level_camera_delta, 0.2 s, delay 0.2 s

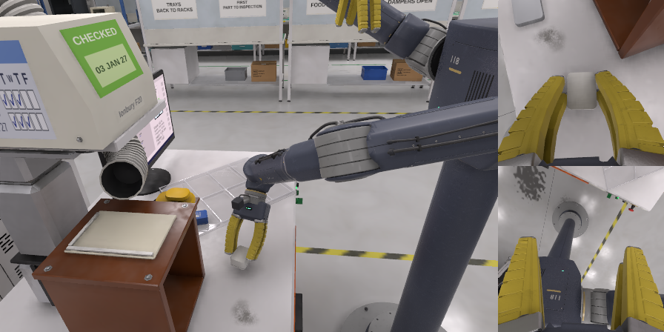R 257 104 827, 0 100 0, -13 0 99, 110. L -48 639 616, -27 74 -61, -92 0 40, 42. Camera 691, -2 50 86, 100 4 0

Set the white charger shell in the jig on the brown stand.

R500500500 L502476504500500500497
